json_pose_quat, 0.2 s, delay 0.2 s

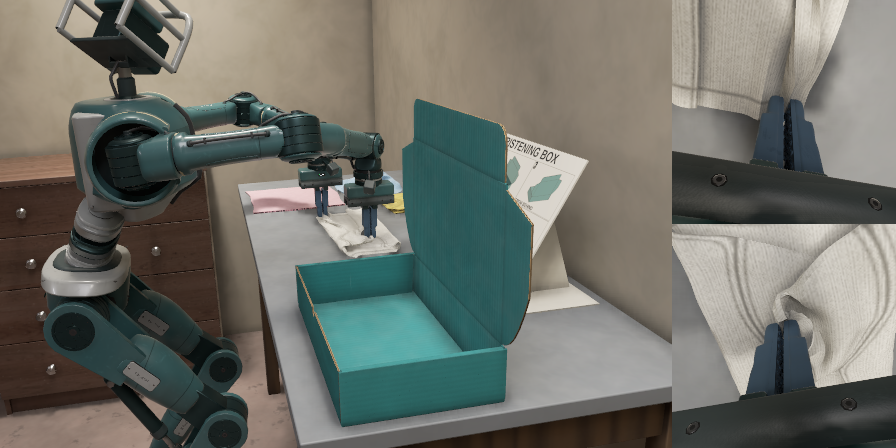R 543 -53 22, 0 0 -100, -100 -1 0, 3. L 470 176 19, 1 0 -100, -100 -1 -1, 4. Base. Camera 187 -1486 497, 18 94 -29, 98 -20 -4
{"right": {"position": [0.543, -0.053, 0.022], "rotation": [0.002, 0.711, -0.703, -0.001], "gripper": 0.003}, "left": {"position": [0.470, 0.176, 0.019], "rotation": [0.002, -0.711, 0.703, -0.003], "gripper": 0.004}, "base": [0.000, 0.000, 0.000]}

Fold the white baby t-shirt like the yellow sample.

{"right": {"position": [0.546, -0.053, 0.024], "rotation": [0.001, 0.711, -0.703, -0.001], "gripper": 0.005}, "left": {"position": [0.474, 0.176, 0.022], "gripper": 0.000}}
